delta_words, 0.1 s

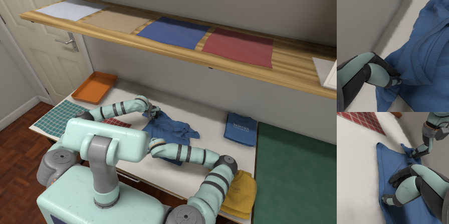R -36 828 479, 0 100 1, -14 -1 99, 29, tips 13 20 104, 18 62 105, 3 61 105. L -40 821 702, 0 100 0, -70 0 -72, 0, tips 14 -30 106, 18 -42 105, 3 -39 104. Base. Camera 1641, 4 74 67, 100 -5 0

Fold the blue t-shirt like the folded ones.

R left 4 down 2 near 12 tipnear 1 ccw 1 open 1t500498501i500499500m501500501 L down 1t506457473i496526484m501512493 B500500500
